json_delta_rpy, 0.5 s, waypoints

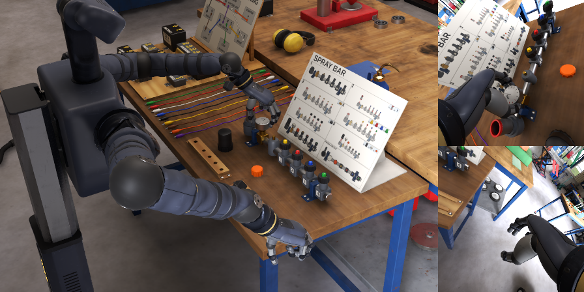R 337 -467 982, 1 1 -100, 98 -18 1, 48, tips 15 15 125, 24 78 125, 6 78 126, -10 40 66, -21 39 59. L 612 128 958, 0 1 -100, -75 66 0, 43, tips 16 -19 124, 23 -77 125, 6 -77 125, -10 -40 60, -21 -40 54. Base. Camera -232 -1348 1985, 35 76 -55, 89 -45 -5

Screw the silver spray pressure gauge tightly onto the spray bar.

{"right": {"position": {"x": 0.2, "y": -0.2, "z": -0.1}, "grip": 0.49, "thumb": {"thumb_x": -0.2, "thumb_y": 0.4, "thumb_z": 0.2}, "index": {"index_x": -0.1, "index_y": -0.7, "index_z": 0.0}, "ring": {"ring_x": -0.1, "ring_y": 0.2, "ring_z": 0.0}, "little": {"little_x": 0.2, "little_y": 0.0, "little_z": 0.0}}, "left": {"position": {"x": 0.3, "y": -0.4, "z": -0.1}, "rotation": {"roll": -0.1, "pitch": 0.1, "yaw": -54.3}, "grip": 0.30, "thumb": {"thumb_x": 0.6, "thumb_y": -16.5, "thumb_z": -3.5}, "index": {"index_x": -0.9, "index_y": 7.9, "index_z": -1.0}, "middle": {"middle_x": 0.1, "middle_y": 8.1, "middle_z": -1.5}, "ring": {"ring_x": 0.0, "ring_y": -1.0, "ring_z": -2.9}, "little": {"little_x": -0.2, "little_y": -1.0, "little_z": -2.7}}}
